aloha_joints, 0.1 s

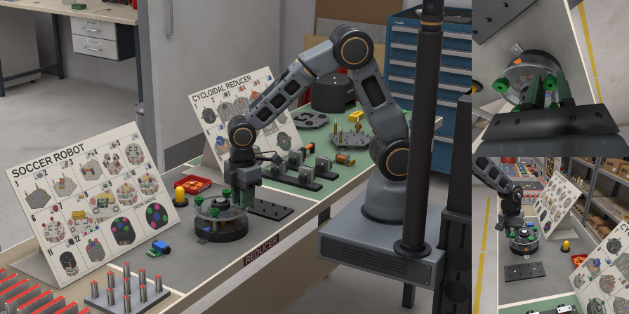R joints -37 18 117 0 46 148, 373 240 95, -1 0 -100, -93 36 1, 24. Torso joints 490. Base. Camera -544 1677 899, 51 -78 -37, -84 -54 -2
[-0.652, 0.307, 2.034, 0.003, 0.807, 2.590, 0.25, 0.490, 0.000, 0.000, 0.000]

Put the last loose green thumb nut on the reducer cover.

[-0.651, 0.309, 2.035, 0.006, 0.803, 2.885, 0.41, 0.490, 0.000, 0.000, 0.000]
